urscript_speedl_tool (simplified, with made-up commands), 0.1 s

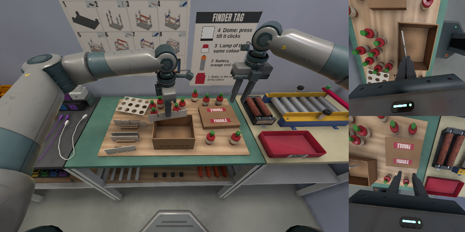R 287 401 464, 0 100 0, 100 0 1, 38. L -30 455 426, 0 100 0, 21 0 -98, 2. Base. Head 0 48. Camera 613, 0 74 67, 100 0 0

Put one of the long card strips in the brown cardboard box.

right: speedl(in_tool([0.000, 0.000, 0.000, 0.00, 0.00, 0.00]), a=5)
right: rq_move(180)
left: speedl(in_tool([0.030, 0.016, 0.009, -0.01, 0.04, -0.03]), a=5)
left: rq_move(255)
set_base([0.000, 0.000, 0.00])
set_head([0.00, 0.00])
